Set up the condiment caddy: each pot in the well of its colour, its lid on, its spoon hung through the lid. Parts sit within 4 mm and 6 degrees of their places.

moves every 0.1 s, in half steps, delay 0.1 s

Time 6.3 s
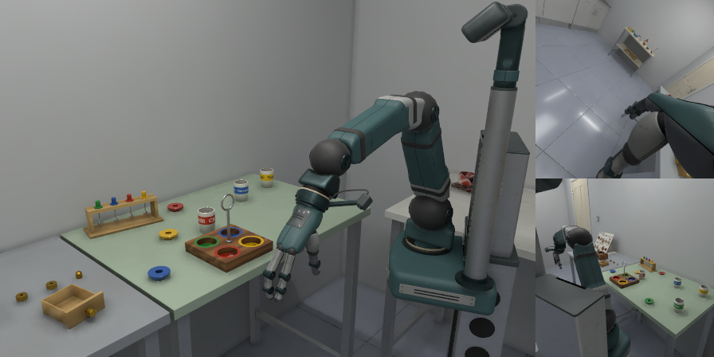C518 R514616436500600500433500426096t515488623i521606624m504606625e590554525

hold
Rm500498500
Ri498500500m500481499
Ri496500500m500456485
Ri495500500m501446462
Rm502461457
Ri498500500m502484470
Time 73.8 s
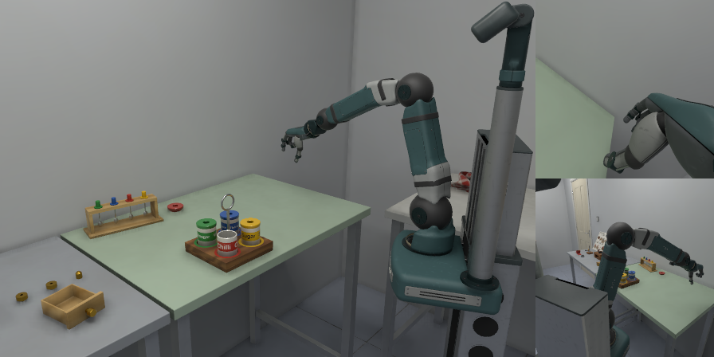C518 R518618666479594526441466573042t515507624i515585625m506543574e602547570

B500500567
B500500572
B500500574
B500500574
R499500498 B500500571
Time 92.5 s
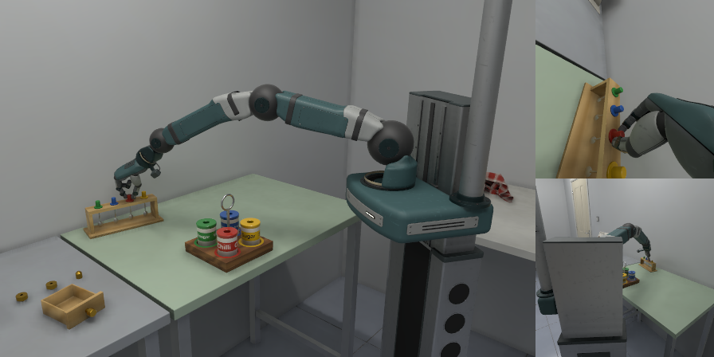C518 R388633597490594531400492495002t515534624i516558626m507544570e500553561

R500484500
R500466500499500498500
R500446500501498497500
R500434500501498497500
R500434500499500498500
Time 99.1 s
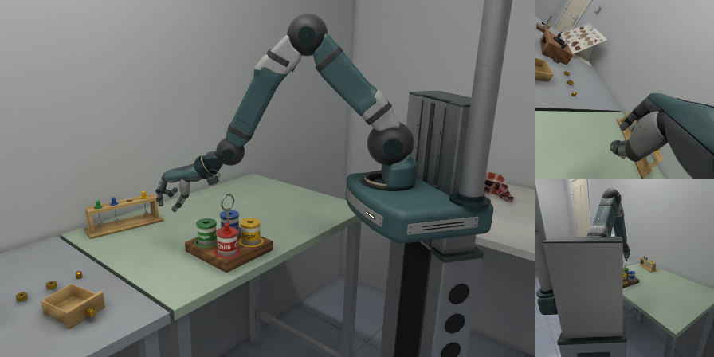C518 R428622550465594502407465515012t515527624i515566625m506543574e525510542

R414498569477526502500
R417498570477524502500
R417500572478524499500
R418502574477524495500
R419500576476524494500
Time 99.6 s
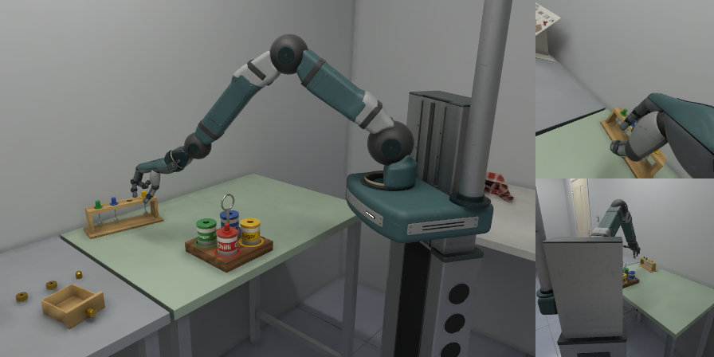C518 R405622567464593490414472543012t515527624i515566625m506543574e514521549

R421500575478524493500
R424504572478522493500
R427506570480522492500
R439510560485516493500
R453512546490512495500
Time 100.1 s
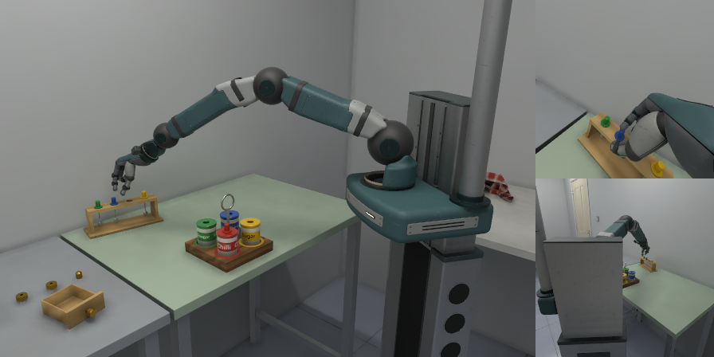C518 R384623585468592478424489564012t515527624i515566625m506543574e503542557

R470512530495506498500
R483512517
R493508509
hold
hold
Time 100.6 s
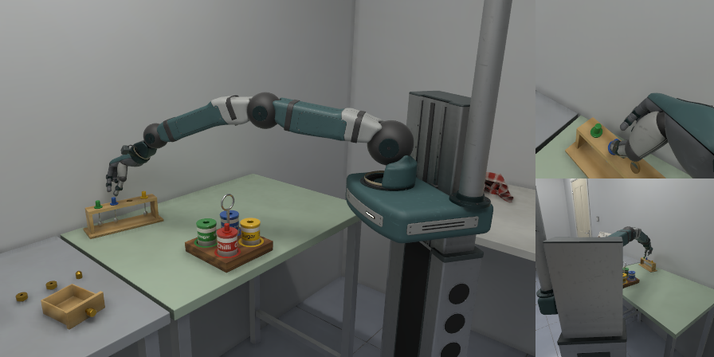C518 R378626591469592476427493567012t515527624i515566625m506543574e499559561

hold
R502510499
R503520501
R503528501500500500500
R501530502t500505500i500495500
R500522500
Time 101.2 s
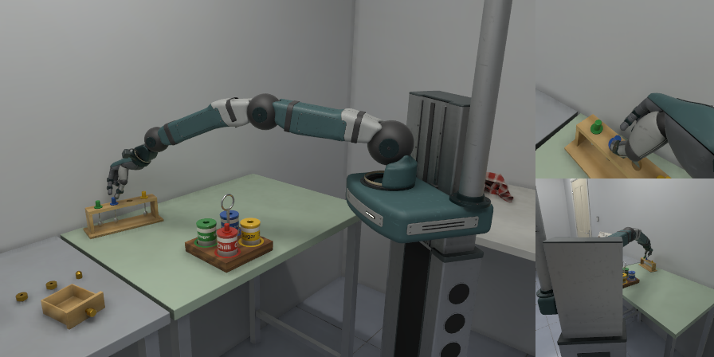C518 R378630591469592477427493568012t515527624i515566625m506543574e499560561

R500512500t500505500i501495500
Rt500504500i501495500
R500502500t500504500i501495500
Rt500502500
Rt500503499i500496499
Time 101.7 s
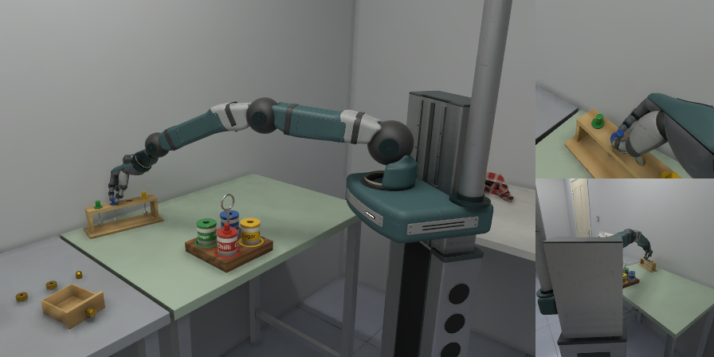C518 R378633591469592476427493568003t515533625i516560626m506543574e498562561

Rt500505498i500495498m500500497
Rt501507498i501493498
Rm500500497
Rm500500497
R500498500m500500497
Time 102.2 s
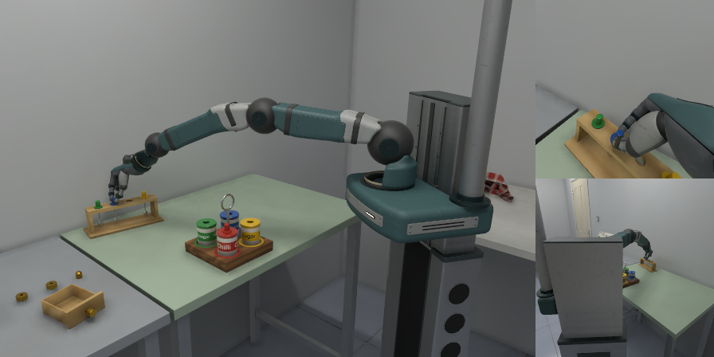C518 R378633591469592476427493568002t515534624i516558626m507543571e498562561

R500484500
R500464500497502499500m500500498
R500444500
R500430500
R500432500
